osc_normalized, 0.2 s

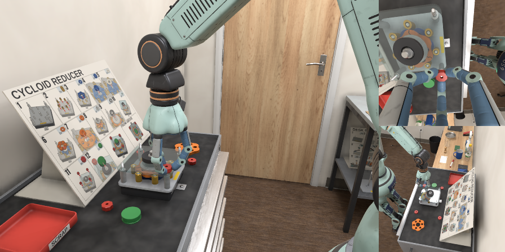R 411 -117 1053, 0 0 -100, -81 58 0, 19, tips 0 -17 146, 14 8 146, -16 8 146. Base. Camera 222 431 1380, 22 -90 -37, -97 -24 0

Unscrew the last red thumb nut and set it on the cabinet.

[0.000, 0.000, 0.000, 0.001, 0.001, -0.007, 0.95, 0.000, -0.007, 0.004, 0.010, 0.006, 0.007, -0.010, 0.006, 0.007, 0.000, 0.000, 0.000]
